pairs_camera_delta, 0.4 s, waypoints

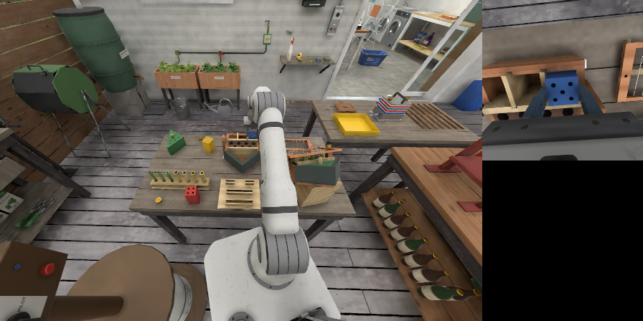R 73 -167 1025, 1 65 76, 100 1 -2, 51. Base. Head -17 50. Camera 789, 0 -65 -76

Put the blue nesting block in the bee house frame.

position x=+0 y=+2 z=+2 grip=+10 | base forward=+0 left=+0 turn_left=+0.0
